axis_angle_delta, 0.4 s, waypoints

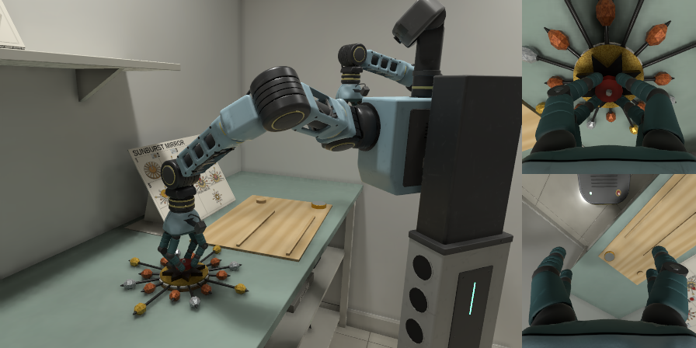R 322 39 334, 0 0 -100, 0 100 0, 112, tips 19 -66 131, 19 66 131, -19 66 131, -19 -66 131. L 127 612 47, 0 0 -100, -34 94 0, 16, tips 18 16 130, 19 -16 130, -19 -18 130, -19 18 130. Base. Camera -693 732 464, 91 -35 -24, -36 -93 1

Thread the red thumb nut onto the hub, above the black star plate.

right position: 0.0 0.0 0.0; rotation: 0.63 -0.77 -0.15 0.1; index: 0.0 0.0 0.0; middle: 0.0 0.0 0.0; ring: 0.0 0.0 0.0
left position: 0.1 0.0 -0.2; rotation: 0.00 0.00 -1.00 64.5; gripper: 0.1; thumb: -0.1 -0.4 -0.1; index: 0.1 0.7 -0.2; middle: 0.1 1.2 -0.4; ring: 0.1 -1.3 -0.4
base: 0.0 0.0 0.0
